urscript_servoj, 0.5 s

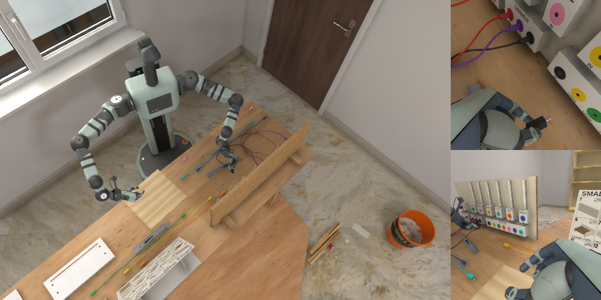R joints 100 64 66 74 32 -59 -63, 512 -286 200, -38 69 -62, 87 49 1, 15, tips 13 20 104, 13 59 105, 5 37 62, -8 34 55. L joints 67 50 106 101 68 44 67, 572 248 77, 71 -42 -56, 2 -78 62, 0, tips 13 -33 104, 13 -53 105, 6 -38 52, -8 -35 48. Torso joints 746. Base. Camera 1280 -248 1892, -41 25 -88, 45 89 5
servoj([1.7534, 1.1123, 1.1564, 1.2931, 0.5641, -1.0218, -1.0909]) # right
rq_move(208) # right
set_thumb([0.013, 0.020, 0.104]) # right
set_index([0.013, 0.059, 0.105]) # right
set_middle([0.005, 0.037, 0.062]) # right
set_ring([-0.008, 0.034, 0.055]) # right
servoj([1.1628, 0.8750, 1.8446, 1.7651, 1.1948, 0.7767, 1.1751]) # left
rq_move(255) # left
set_thumb([0.013, -0.033, 0.104]) # left
set_index([0.013, -0.053, 0.105]) # left
set_middle([0.006, -0.038, 0.052]) # left
set_ring([-0.008, -0.035, 0.048]) # left
set_torso([0.746])
set_base([0.000, 0.000, 0.0000])

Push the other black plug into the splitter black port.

servoj([1.7543, 1.1142, 1.1563, 1.2954, 0.5645, -1.0211, -1.0912]) # right
rq_move(207) # right
set_thumb([0.012, 0.020, 0.104]) # right
set_index([0.013, 0.058, 0.105]) # right
set_middle([0.005, 0.036, 0.062]) # right
servoj([1.2146, 0.7759, 1.8677, 1.3479, 1.2097, 0.6077, 1.2435]) # left
rq_move(253) # left
set_thumb([0.015, -0.049, 0.098]) # left
set_index([0.016, -0.038, 0.100]) # left
set_ring([-0.008, -0.036, 0.047]) # left
set_base([0.000, 0.000, -0.0005])
